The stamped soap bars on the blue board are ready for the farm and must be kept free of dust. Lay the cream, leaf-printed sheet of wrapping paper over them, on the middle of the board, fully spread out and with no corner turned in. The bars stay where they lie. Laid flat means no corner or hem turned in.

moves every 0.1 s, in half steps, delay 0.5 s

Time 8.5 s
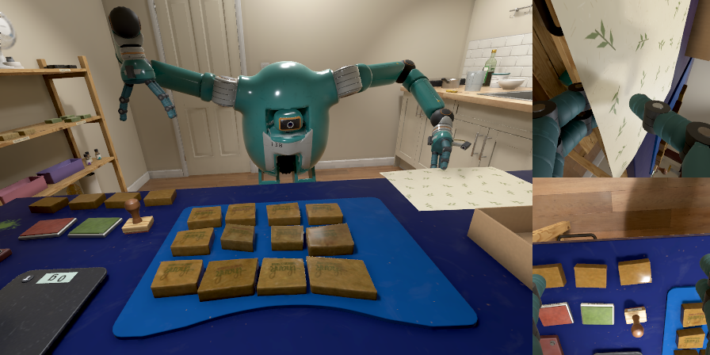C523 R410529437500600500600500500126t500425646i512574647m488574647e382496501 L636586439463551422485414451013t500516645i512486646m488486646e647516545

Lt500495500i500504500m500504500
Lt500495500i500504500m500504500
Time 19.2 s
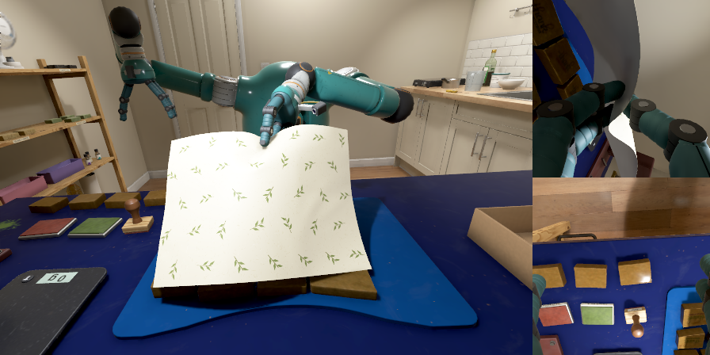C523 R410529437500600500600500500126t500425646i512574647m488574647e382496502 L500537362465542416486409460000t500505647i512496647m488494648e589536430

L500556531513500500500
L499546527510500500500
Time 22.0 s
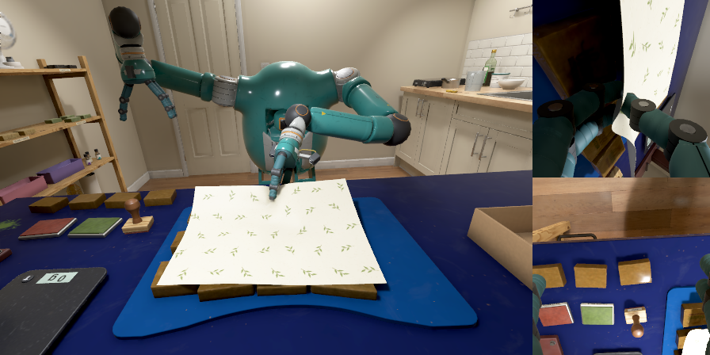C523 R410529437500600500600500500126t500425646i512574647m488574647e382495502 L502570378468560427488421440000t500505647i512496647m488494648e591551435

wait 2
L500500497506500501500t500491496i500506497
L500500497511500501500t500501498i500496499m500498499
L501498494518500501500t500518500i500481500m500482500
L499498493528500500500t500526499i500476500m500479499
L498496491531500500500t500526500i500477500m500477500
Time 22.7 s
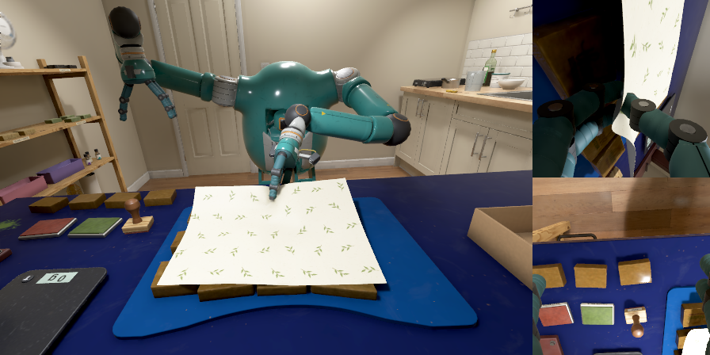C523 R410529437500600500600500500126t500425646i512574647m488574647e382495502 L502570378468560427488421440000t500505647i512496647m488494648e591551435

L498498491532500502500i500484499m500484499
L500498490532500502500
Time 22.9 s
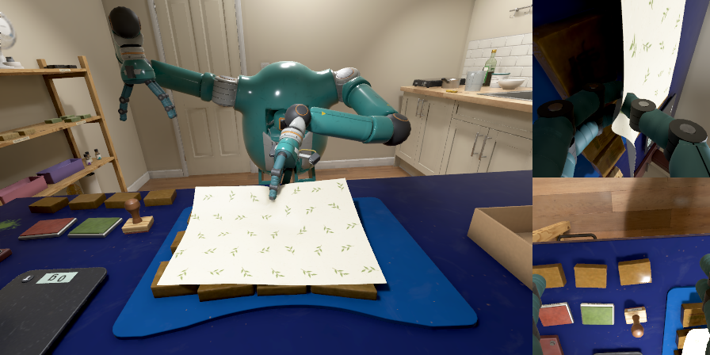C523 R410529437500600500600500500126t500425646i512574647m488574647e382495502 L502570378468562428489422438000t500506647i512495647m488494648e591550434

L501500489531500500500i500496500
L500500490531500500500
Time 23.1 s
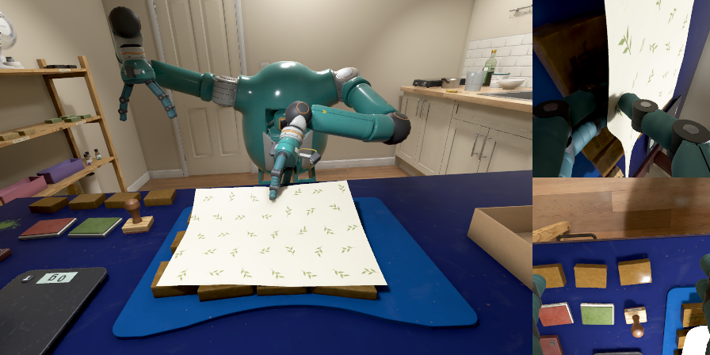C523 R410529437500600500600500500126t500425646i512574647m488574647e382495502 L502571377468568434489428432011t500515646i512486647m488486647e590548433

L500500490532500502500
L500502490532500502500
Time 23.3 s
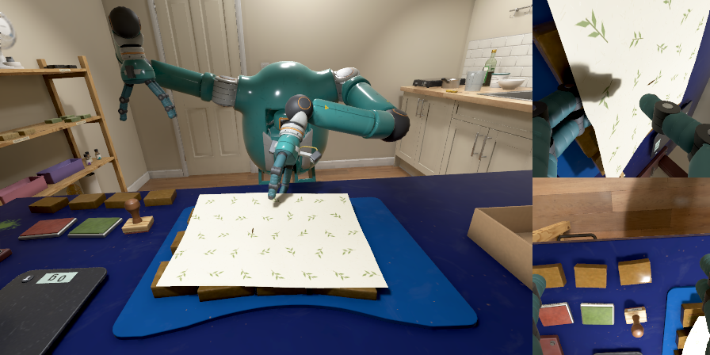C523 R410529437500600500600500500126t500425646i512574647m488574647e382495502 L501570377468575442489437423042t500531646i512472647m488472647e588546432

L500504490531500500500
L500506490530500502500
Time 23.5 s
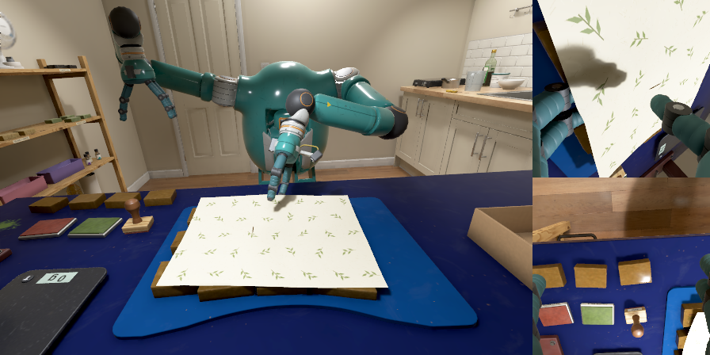C523 R410529437500600500600500500126t500425646i512574647m488574647e382495502 L501571376468582452489447416051t500535646i512467646m488467646e585543431

L498506491528500503500
L499504498518500501500
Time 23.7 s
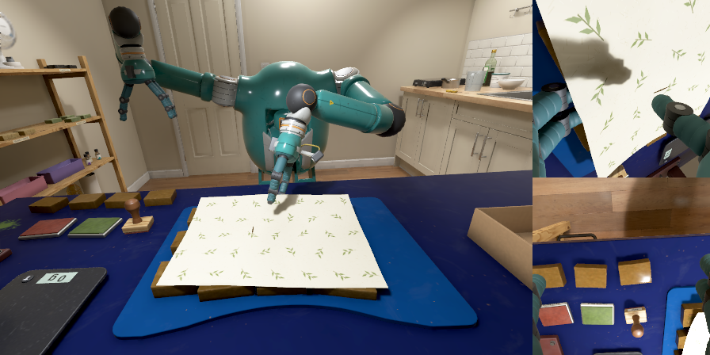C523 R410529437500600500600500500126t500425646i512574647m488574647e382495502 L501571375467587462490457410052t500535646i512466647m488466646e582541430

L500500503
L500498510
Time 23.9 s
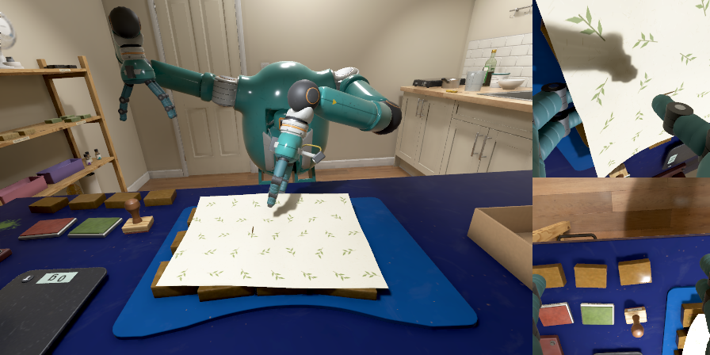C523 R410529437500600500600500500126t500425646i512574647m488574647e382495502 L501571374467591474490469406052t500535646i512466647m488466646e578539430

L501498514
L501498517
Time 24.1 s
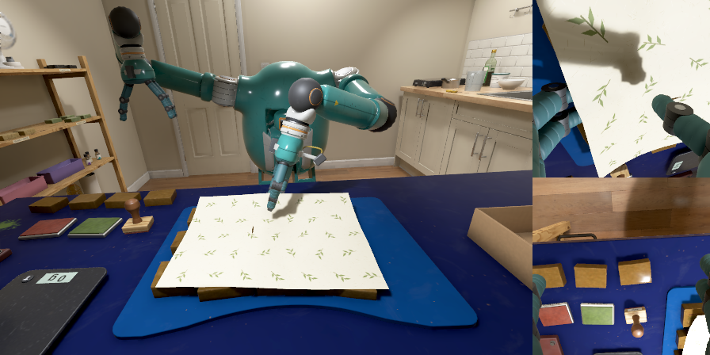C523 R410529437500600500600500500126t500425646i512574647m488574647e382495502 L501572373466593484490480403052t500535646i512466647m488466646e574537429

L499496518
L498496520
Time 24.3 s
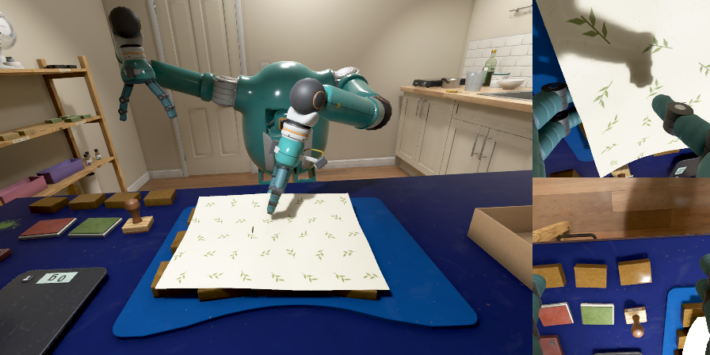C523 R410529437500600500600500500126t500425646i512574647m488574647e382495502 L501572373466593489490485402052t500535646i512466647m488466646e573537429

L499496518
L502498512
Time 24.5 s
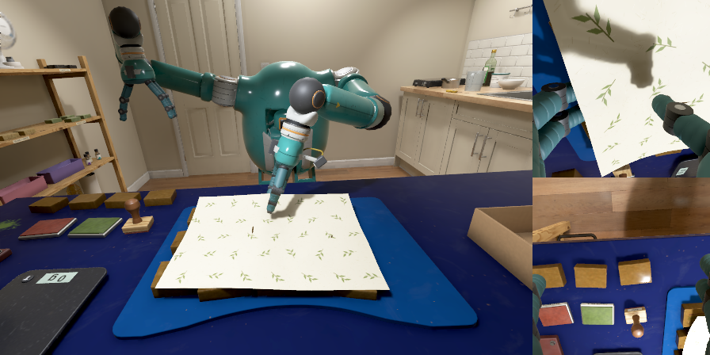C523 R410529437500600500600500500126t500425646i512574647m488574647e382495502 L501572375466594489490485402052t500535646i512466647m488466646e574537429

hold
hold
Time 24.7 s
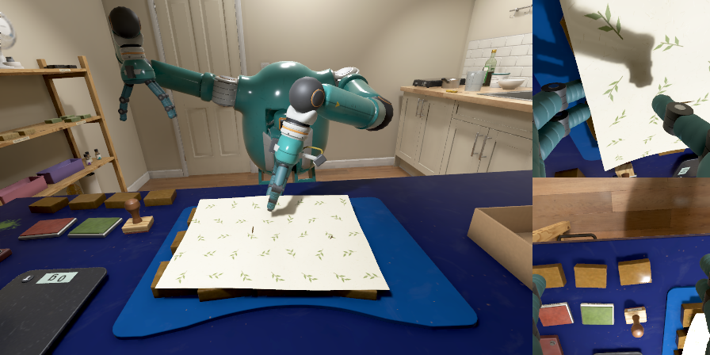C523 R410529437500600500600500500126t500425646i512574647m488574647e382495502 L501572377466593489490485402052t500535646i512466647m488466646e575538429

hold
L499478508
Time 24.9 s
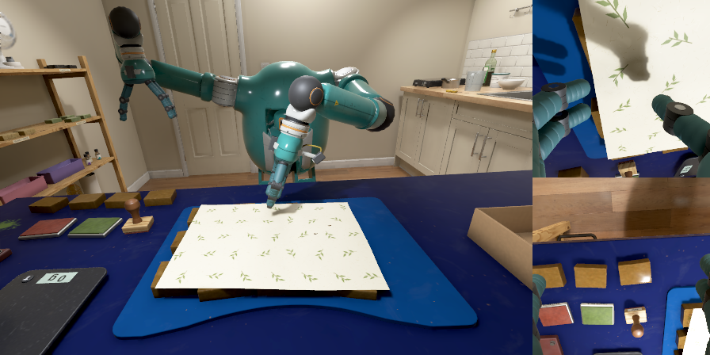C523 R410529437500600500600500500126t500425646i512574647m488574647e382495502 L501571379466593489490484402052t500535646i512466647m488466646e576539430

L501454517
L509434526
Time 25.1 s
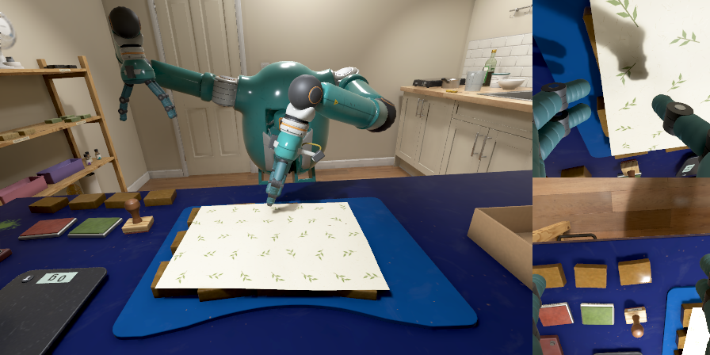C523 R410529437500600500600500500126t500425646i512574647m488574647e382495502 L501571380466593489490484402052t500535646i512466647m488466646e577539430

L515424534
L517420537
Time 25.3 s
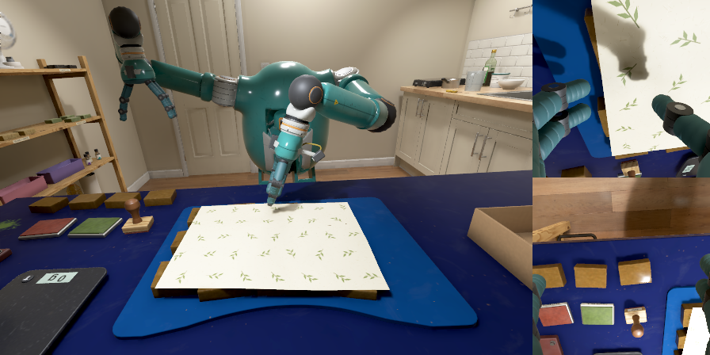C523 R410529437500600500600500500126t500425646i512574647m488574647e382495502 L501571380466593489490485402052t500535646i512466647m488466646e577539430

L517426537
L514440530
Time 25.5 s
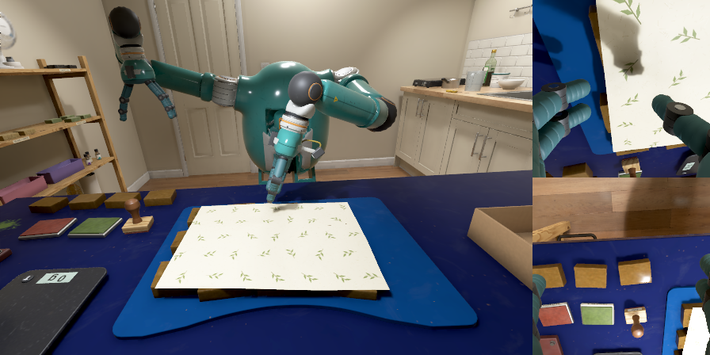C523 R410529437500600500600500500126t500425646i512574647m488574647e382495502 L501566381466593489490484402052t500535646i512466647m488466646e577537429

L510456522e512472498
L506476511e509478498
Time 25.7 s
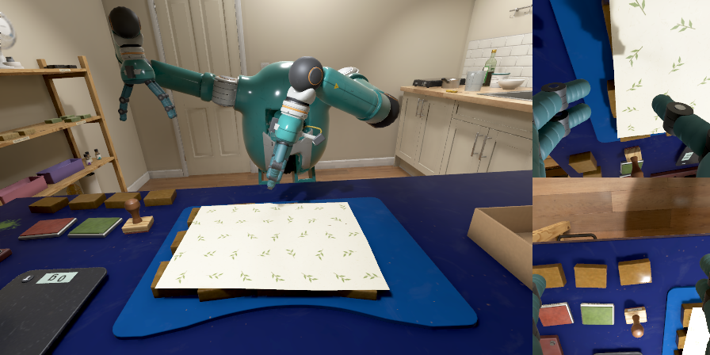C523 R410529437500600500600500500126t500425646i512574647m488574647e382495502 L503558385466593488490484402052t500535646i512466647m488466646e579534429

hold
L500500500
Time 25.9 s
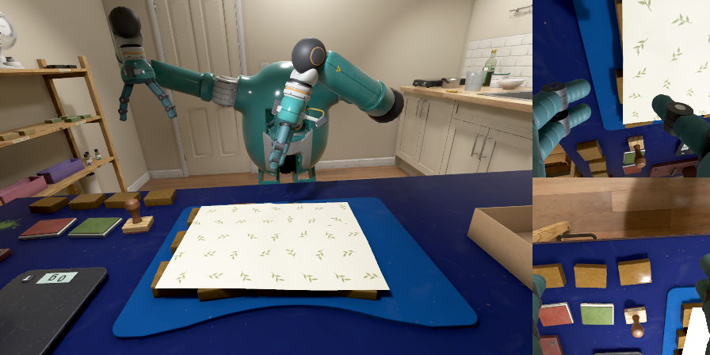C523 R410529437500600500600500500126t500425646i512574647m488574647e382495502 L505550389466593488490484402052t500535646i512466647m488466646e581530428

hold
hold
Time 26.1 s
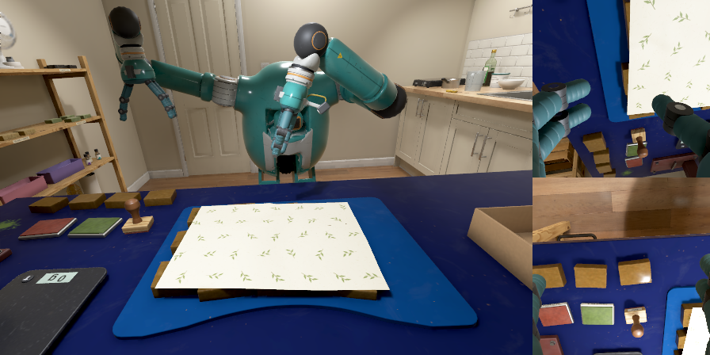C523 R410529437500600500600500500126t500425646i512574647m488574647e382495502 L506544392466593488490484402052t500535646i512466647m488466646e582527428

hold
hold
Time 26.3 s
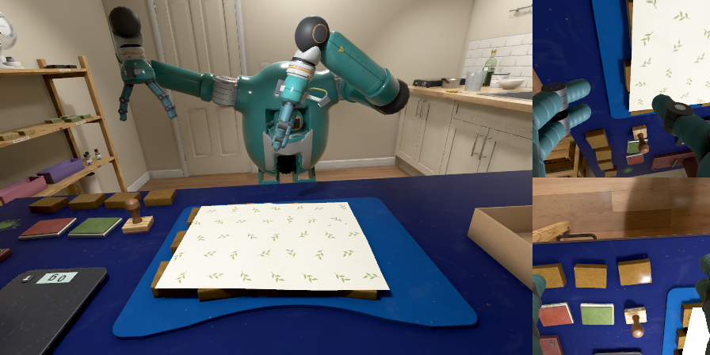C523 R410529437500600500600500500126t500425646i512574647m488574647e382496501 L506544392466593489490484402052t500535646i512466647m488466646e583526428

hold
hold
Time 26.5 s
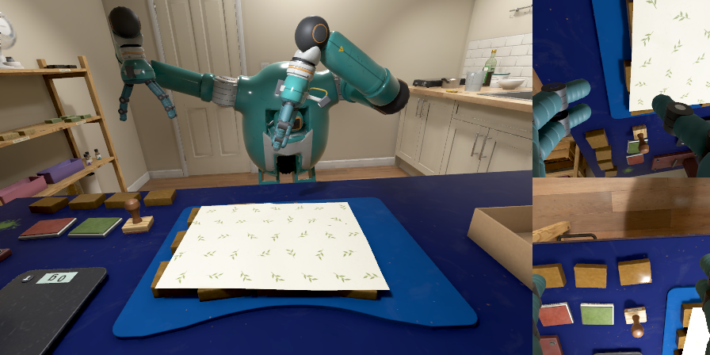C523 R410529437500600500600500500126t500425646i512574647m488574647e382496501 L506543392466593489490485402052t500535646i512466647m488466646e583526428

hold
hold
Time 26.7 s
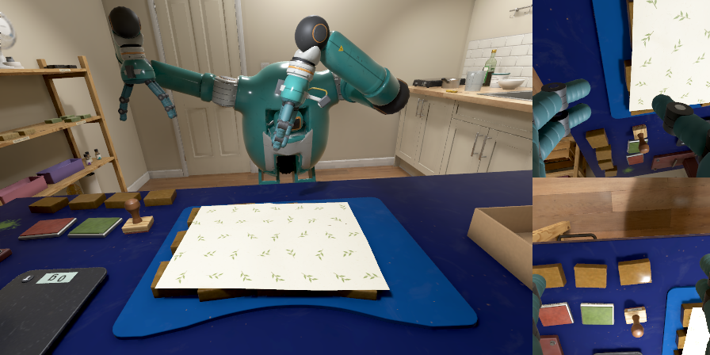C523 R410529437500600500600500500126t500425646i512574647m488574647e382496501 L506543392466593489490485402052t500535646i512466647m488466646e583526428

hold
hold
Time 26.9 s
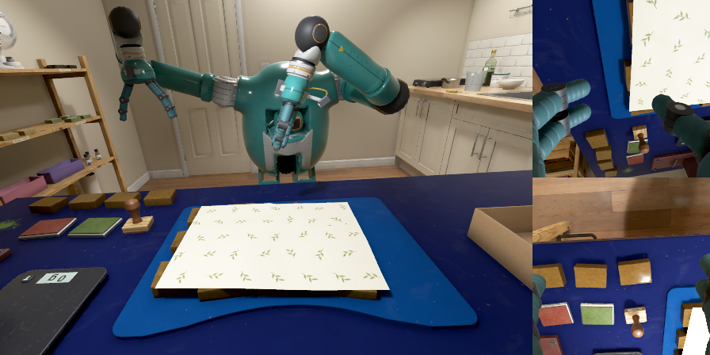C523 R410529437500600500600500500126t500425646i512574647m488574647e382496501 L506544392466593489490485402052t500535646i512466647m488466646e583526428

hold
hold
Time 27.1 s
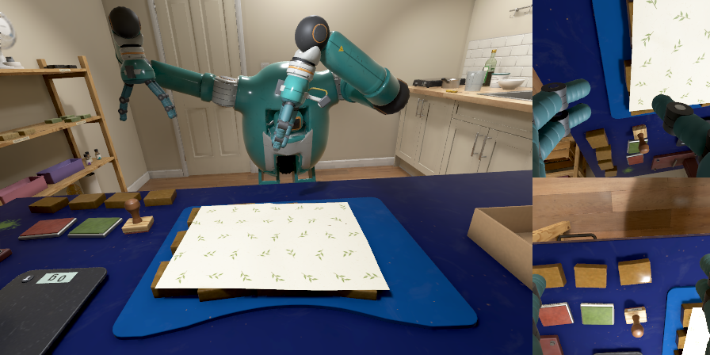C523 R410529437500600500600500500126t500425646i512574647m488574647e382496501 L506544392466593489490485402052t500535646i512466647m488466646e583526428

done
